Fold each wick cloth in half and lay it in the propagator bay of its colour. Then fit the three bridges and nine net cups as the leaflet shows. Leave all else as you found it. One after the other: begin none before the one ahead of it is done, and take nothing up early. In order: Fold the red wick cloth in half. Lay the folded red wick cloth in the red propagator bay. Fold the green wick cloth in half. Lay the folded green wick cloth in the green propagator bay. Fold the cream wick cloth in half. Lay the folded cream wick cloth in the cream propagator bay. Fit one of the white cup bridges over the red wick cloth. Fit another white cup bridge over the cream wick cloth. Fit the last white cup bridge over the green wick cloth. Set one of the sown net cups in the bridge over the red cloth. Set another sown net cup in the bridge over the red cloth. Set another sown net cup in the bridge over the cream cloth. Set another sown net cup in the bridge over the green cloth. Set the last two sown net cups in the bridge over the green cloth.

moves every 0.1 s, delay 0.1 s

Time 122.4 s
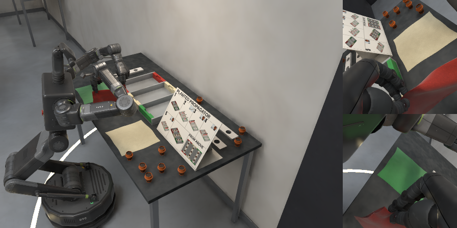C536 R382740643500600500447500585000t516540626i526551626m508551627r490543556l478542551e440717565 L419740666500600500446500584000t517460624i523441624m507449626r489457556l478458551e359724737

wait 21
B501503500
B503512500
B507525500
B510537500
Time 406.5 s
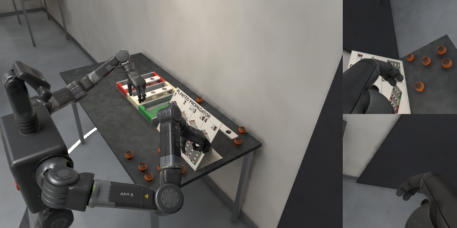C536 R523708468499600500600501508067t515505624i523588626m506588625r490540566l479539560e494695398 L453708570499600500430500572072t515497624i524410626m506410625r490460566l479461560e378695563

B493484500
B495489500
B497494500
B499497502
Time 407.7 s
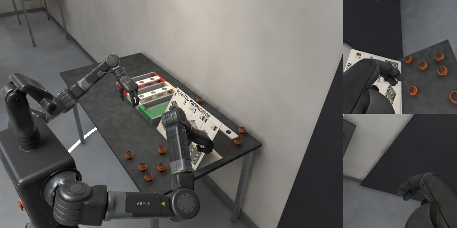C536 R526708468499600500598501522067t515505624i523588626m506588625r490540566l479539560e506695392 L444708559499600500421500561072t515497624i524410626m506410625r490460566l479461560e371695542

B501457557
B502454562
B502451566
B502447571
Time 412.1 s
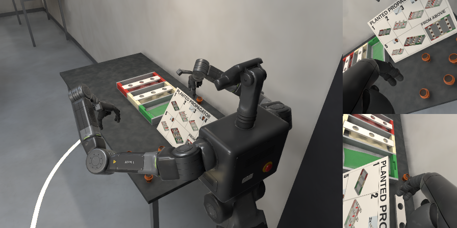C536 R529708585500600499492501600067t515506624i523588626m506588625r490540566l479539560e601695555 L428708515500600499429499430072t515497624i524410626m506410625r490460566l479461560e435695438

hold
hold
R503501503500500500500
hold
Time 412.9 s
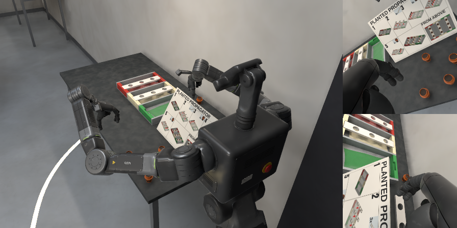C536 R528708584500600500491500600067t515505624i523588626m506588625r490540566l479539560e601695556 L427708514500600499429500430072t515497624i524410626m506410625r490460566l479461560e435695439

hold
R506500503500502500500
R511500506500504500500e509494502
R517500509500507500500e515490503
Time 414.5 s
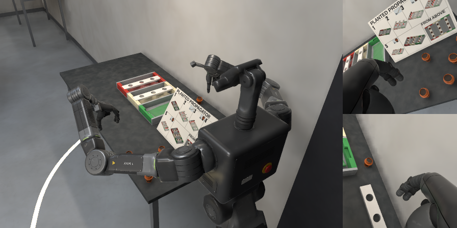C536 R556710602500600500534500594067t515506624i523588626m506588625r490540566l479539560e619687556 L427708514500600499429500430072t515497624i524410626m506410625r490460566l479461560e435695439

R522508513500511500500
R520511511500511500500
R518514510500512500500
R517516509500512499500
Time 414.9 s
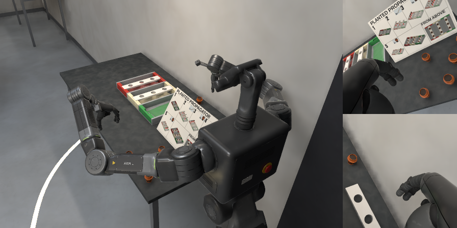C536 R565714608499600500547501588067t515506624i523588626m506588625r490540566l479539560e622688555 L427708514500600499429500430072t515497624i524410626m506410625r490460566l479461560e435695439

R516518509500512499500
R515520508501511500500
R514521508501511500500e502505498
R514521508500512500500
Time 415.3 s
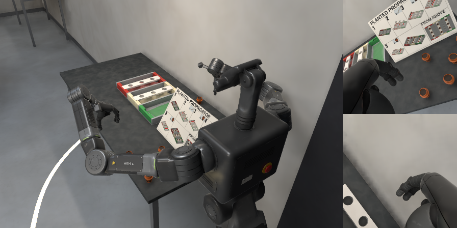C536 R570722611500600500561500579067t515506624i523588626m506588625r490540566l479539560e623691555 L427708514500600499429500430072t515497624i524410626m506410625r490460566l479461560e435695439

R514520507500512500500
R512521506500512500500
R510521505500511500500
R507520504500508500500
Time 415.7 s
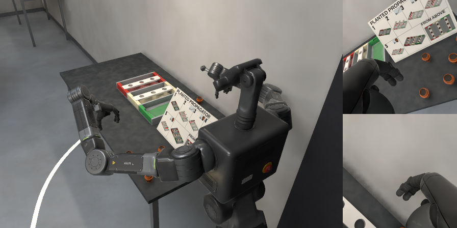C536 R576731615500600500573500568067t515506624i523588626m506588625r490540566l479539560e623694554 L427708514500600499429500430072t515497624i524410626m506410625r490460566l479461560e435695439

R506520503501506500500
R505520502501504500500
R503521500500503500500
R501521500500503500500
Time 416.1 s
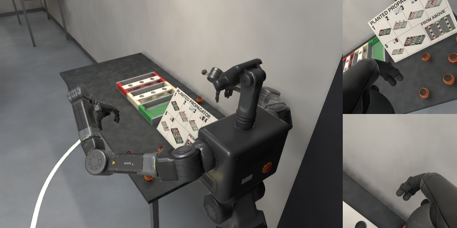C536 R578739616500600500578500562067t515506624i523588626m506588625r490540566l479539560e622697553 L427708514500600499429500430072t515497624i524410626m506410625r490460566l479461560e435695439

R500521499500504500500
R500521499500504500500
R500521499500503500500
R501521499500503500500
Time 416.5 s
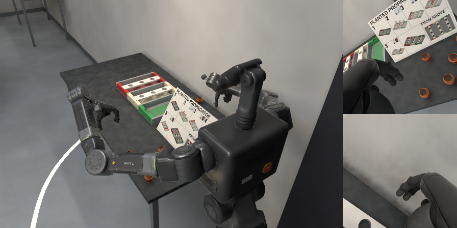C536 R578748616500600500581500558067t515506624i523588626m506588625r490540566l479539560e620701552 L427708514500600499429500430072t515497624i524410626m506410625r490460566l479461560e435695439

R501521499501503500500e495506499
R501519499501503500500
R501518499500503500500
R500514499
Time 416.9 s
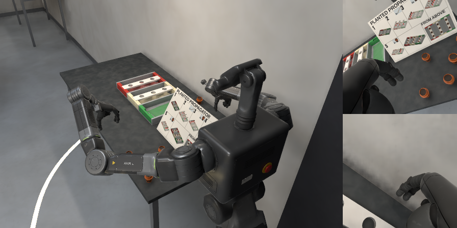C536 R578756616500600500584500555067t515506624i523588626m506588625r490540566l479539560e618704552 L427708514500600499429500430072t515497624i524410626m506410625r490460566l479461560e435695439

R500511499500502500500
hold
hold
R501499500
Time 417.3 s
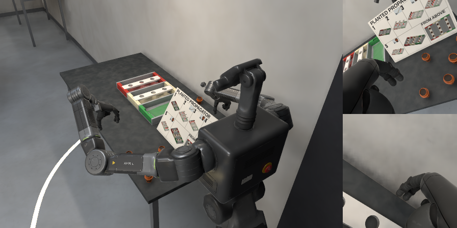C536 R577761616500600500585500553067t515506624i523588626m506588625r490540566l479539560e616706551 L427708514500600499429500430072t515497624i524410626m506410625r490460566l479461560e435695439

hold
hold
R500502499
R500505499
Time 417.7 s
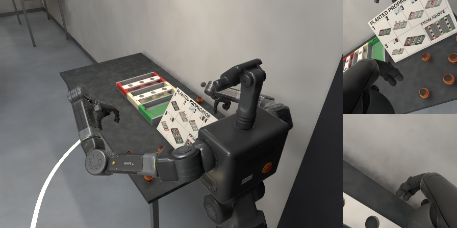C536 R578761616500600500585500553067t515506624i523588626m506588625r490540566l479539560e616706551 L427708514500600499429500430072t515497624i524410626m506410625r490460566l479461560e435695439

R500510499
R501512499
R500515499
R500515499
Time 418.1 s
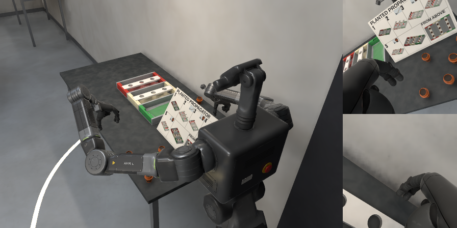C536 R578765616500600500585500553067t515506624i523588626m506588625r490540566l479539560e616707551 L427708514500600499429500430072t515497624i524410626m506410625r490460566l479461560e435695439

R500516499
R501516499
R500517499
R500517499
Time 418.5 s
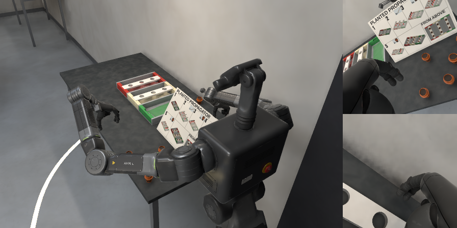C536 R577772616500600500585500553067t515506624i523588626m506588625r490540566l479539560e614710550 L427708514500600499429500430072t515497624i524410626m506410625r490460566l479461560e435695439

R500516499
R500516499
R500516499
R500515500
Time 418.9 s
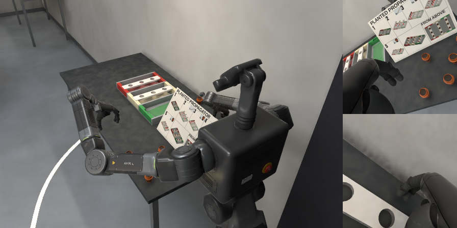C536 R577779616500600500585500553067t515506624i523588626m506588625r490540566l479539560e611712549 L427708514500600499429500430072t515497624i524410626m506410625r490460566l479461560e435695439

R501513500
R500510499
R500508498
R501506499
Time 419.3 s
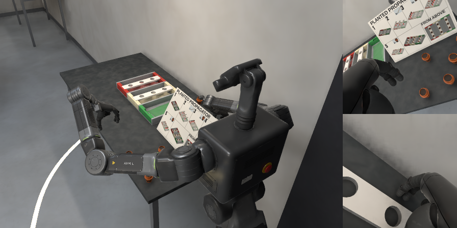C536 R577784616500600500585500553067t515506624i523588626m506588625r490540566l479539560e609714548 L427708514500600499429500430072t515497624i524410626m506410625r490460566l479461560e435695439

R501505499
R501503499
R500502499
R500502500
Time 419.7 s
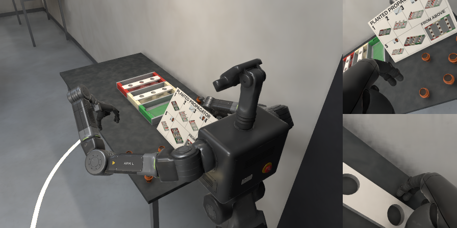C536 R577786616500600500585500553067t515506624i523588626m506588625r490540566l479539560e608715547 L427708514500600499429500430072t515497624i524410626m506410625r490460566l479461560e435695439

R500502500
R501501499
R501500499
hold
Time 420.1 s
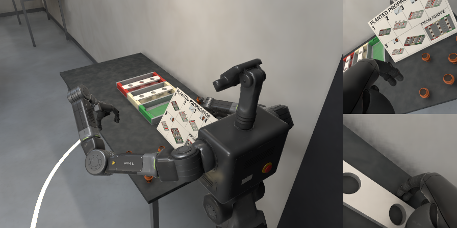C536 R577787616500600500585500553067t515506624i523588626m507588625r490540566l479539560e607716547 L427708514500600499429500430072t515497624i524410626m506410625r490460566l479461560e435695439

hold
Rt500506500i501496500m500495500
hold
Rt500506500
Rt500505500i500496500m500495500
Rt500504500i500496500m500495500
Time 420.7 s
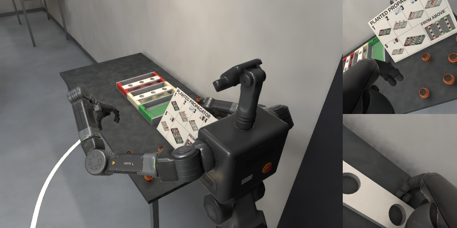C536 R577787616500600500585500553058t515511624i524584626m507584625r490540566l479539560e607716547 L427708514500600499429500430072t515497624i524410626m506410625r490460566l479461560e435695439

Rt500504500i500496500m500495500
Rt500499500i500495500m500495500
Ri500495500m499500500
Ri500495500
R500499499t500502500i499499500m500499500
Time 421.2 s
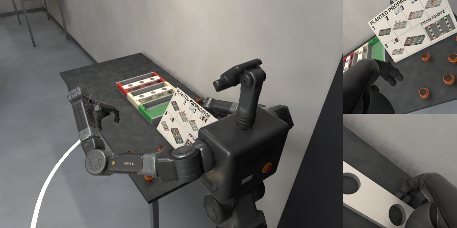C536 R577787616500600500585500553053t515512624i524579626m506580625r490540566l479539560e607716547 L427708514500600499429500430072t515497624i524410626m506410625r490460566l479461560e435695439

Rt501510499i499495499m500495499r500500499l500500499
Rt501518498i499492499m500491498r500500497l500500497
Rt502522496i499488498m500489497
Rr500500497
Rt502522496i499487498m500488497r500500497l501501497
hold
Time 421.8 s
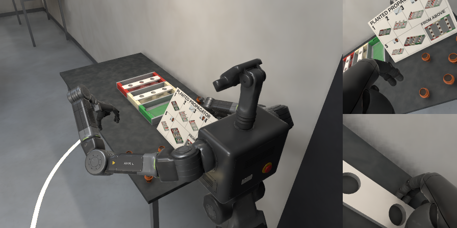C536 R577787616500600500585500553049t515515624i524579625m506579625r490540562l479539557e607716547 L427708514500600499429500430072t515497624i524410626m506410625r490460566l479461560e435695439

Rr500500497
Rt501521496r500500497l500500498
hold
Rr500501497l500500498
hold
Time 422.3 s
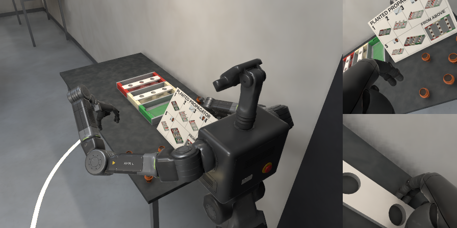C536 R577787616500600500585500553048t515515624i524578625m506578625r490540558l479540553e607716547 L427708514500600499429500430072t515497624i524410626m506410625r490460566l479461560e435695439

hold
Rr499501499l500501499
R500499499
R499499499
Ri499488498r500502499l500501499
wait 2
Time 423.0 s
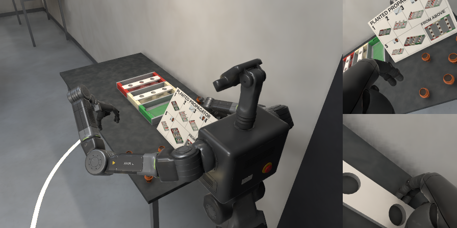C536 R577787616500600500585500553048t515515624i524578625m506578625r490542556l478541551e607716547 L427708514500600499429500430072t515497624i524410626m506410625r490460566l479461560e435695439

R501497499
R501495499
R502493499e504494503
R501492499e504495502
R501491499e504496501
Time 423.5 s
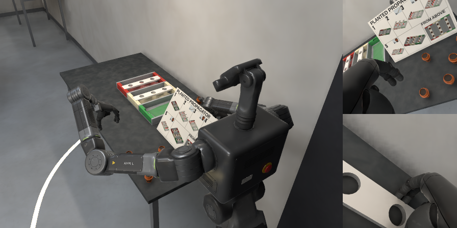C536 R577786616500600500585500553048t515515624i524578625m506578625r490543556l478542551e608715547 L427708514500600499429500430072t515497624i524410626m506410625r490460566l479461560e435695439

R501489499
R502488499
R502487499
R501485499
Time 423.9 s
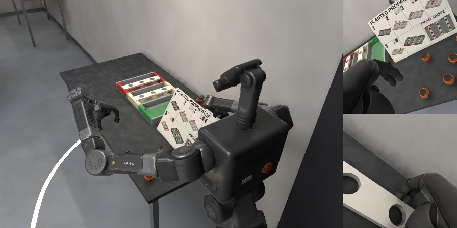C536 R577783616500600500585500553048t515515624i524578625m506578625r490543556l478542551e610714548 L427708514500600499429500430072t515497624i524410626m506410625r490460566l479461560e435695439

R501483500
R501482500
R501481499
R501480499
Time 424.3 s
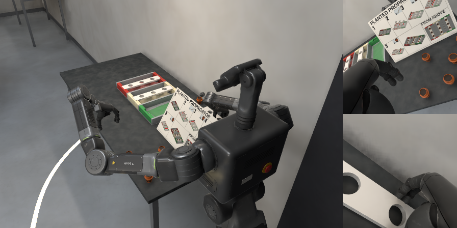C536 R577777616500600500585500553048t515515624i524578625m506578625r490543556l478542551e612712549 L427708514500600499429500430072t515497624i524410626m506410625r490460566l479461560e435695439

R502480499
R502481500
R501480499
R501480499
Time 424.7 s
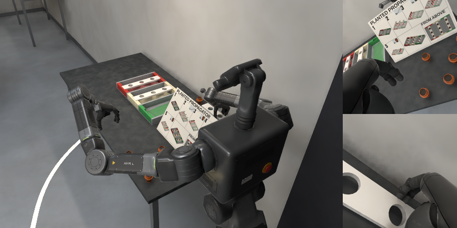C536 R578770616500600500585500553048t515515624i524578625m506578625r490543556l478542551e614710550 L427708514500600499429500430072t515497624i524410626m506410625r490460566l479461560e435695439

R501479499
R501479499
R500478499e503489504
R500477499
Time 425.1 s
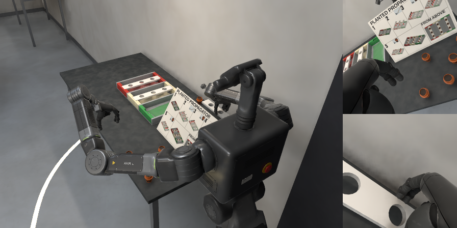C536 R578763616500600500585500553048t515515624i524578625m506578625r490543556l478542551e616707551 L427708514500600499429500430072t515497624i524410626m506410625r490460566l479461560e435695439

R500476499
R500476498
R500475498
R500475497
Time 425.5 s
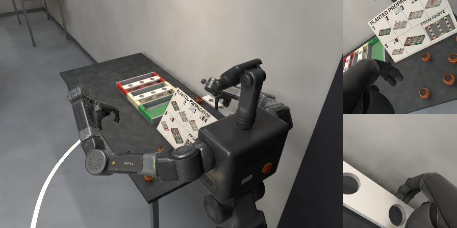C536 R578754616500600500585500553048t515515624i524578625m506578625r490543556l478542551e618703552 L427708514500600499429500430072t515497624i524410626m506410625r490460566l479461560e435695439

R499474498
R499474498
R499473498
R499473498
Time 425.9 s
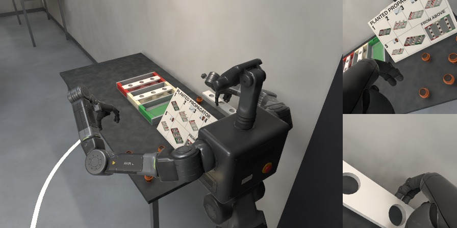C536 R577745616500600500585500553048t515515624i524578625m506578625r490543556l478542551e618700553 L427708514500600499429500430072t515497624i524410626m506410625r490460566l479461560e435695439

R499474497
R499474497
R500475497e500488503
R499475497e501486503
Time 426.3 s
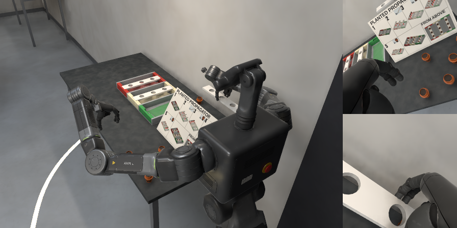C536 R577735615500600500585500553048t515515624i524578625m506578625r490543556l478542551e618697554 L427708514500600499429500430072t515497624i524410626m506410625r490460566l479461560e435695439

R498475497e502480504
R497475496e502474505
R497476495e504471504
R496477493e503473503
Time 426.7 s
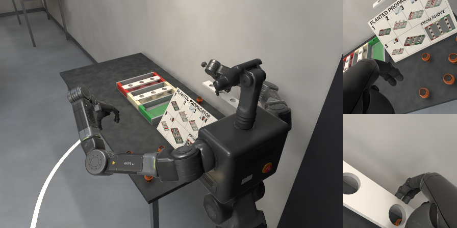C536 R576726614500600500585500553048t515515624i524578625m506578625r490543556l478542551e619689556 L427708514500600499429500430072t515497624i524410626m506410625r490460566l479461560e435695439

R495478492e500473503
R495478491e500474502
R495478491e500475501
R495480492e499477501
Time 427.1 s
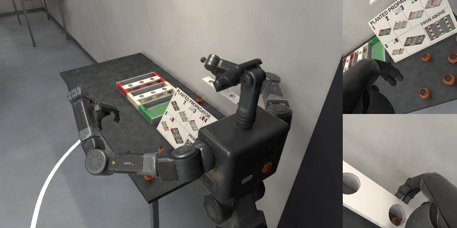C536 R574717612500600500585500553048t515515624i524578625m506578625r490543556l478542551e620678557 L427708514500600499429500430072t515497624i524410626m506410625r490460566l479461560e435695439

R495481493e499478500 Le500500502
R496485494e497483500
R498487495e500487499
R499492496
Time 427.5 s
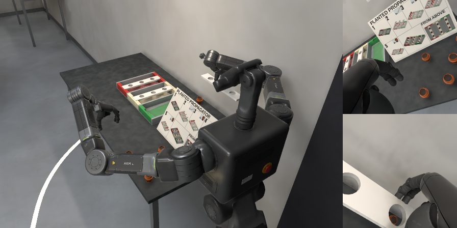C536 R572711609500600500585500553048t515515624i524578625m506578625r490543556l478542551e619670557 L427708514500600499429500430072t515497624i524410626m506410625r490460566l479461560e435695439

hold
hold
hold
hold
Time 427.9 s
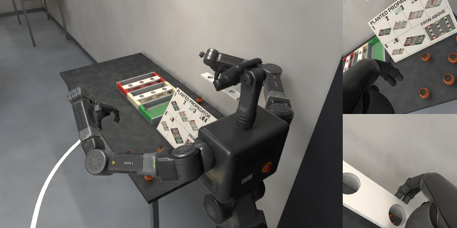C536 R571709608500600500585500553048t515515624i524578625m506578625r490543556l478542551e619668557 L427708514500600499429500430072t515497624i524410626m506410625r490460566l479461560e436694438

B499503500
B494511500
R500498498 B488523499
B482534499
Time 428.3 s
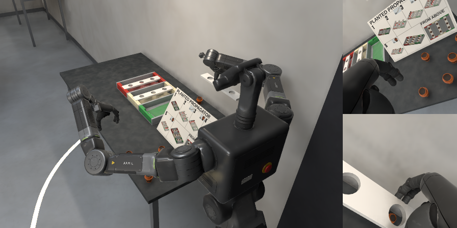C536 R571710607500600499585501553048t515515624i524578625m506578625r490543556l478542551e618668556 L426708513500600499429499430072t515497624i524410626m506410625r490460566l479461560e434694437

B478543499
B474551500
B472555499
B471555499
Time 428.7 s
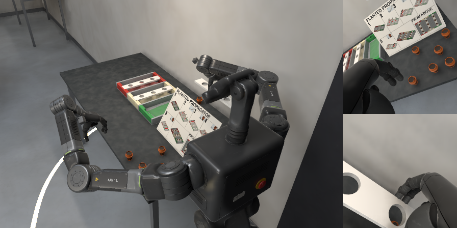C536 R559709586500600500585500553048t515515624i524578625m506578625r490543556l478542551e608668538 L414708492500600500429500430072t515497624i524410626m506410625r490460566l479461560e424695419

B472553499
B476548499
B480540499
B484531500
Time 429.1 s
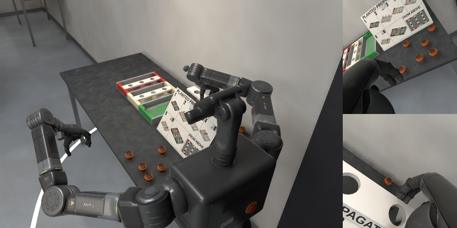C536 R547709564500600500585500553048t515515624i524578625m506578625r490543556l478542551e596668516 L401708470501600500428500430072t515497624i524410626m506410625r490460566l479461560e411694398

Rt500522496i500489499m499489498 B489520500
hold
B500504496
B501506491
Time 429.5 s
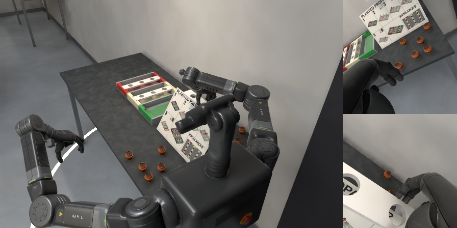C536 R543709557500600500585500552048t514515624i525578626m506578625r490543556l478542551e591668506 L397708463501600500428500430072t515497624i524410626m506410625r490460566l479461560e406694389

B501512483
R496496495501499500500 B501518477
B501524470
Rt503522496 B501528464
